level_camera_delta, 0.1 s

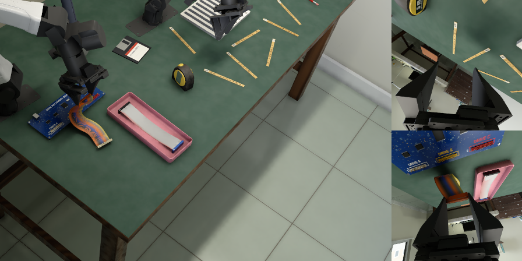R -107 1234 1041, 41 86 -30, 64 -4 77, 47. L 289 1219 1348, 32 80 -51, 44 35 83, 75. Camera 1337, 13 78 61, 99 -17 0

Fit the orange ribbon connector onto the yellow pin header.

R494526507505498505490 L500500500
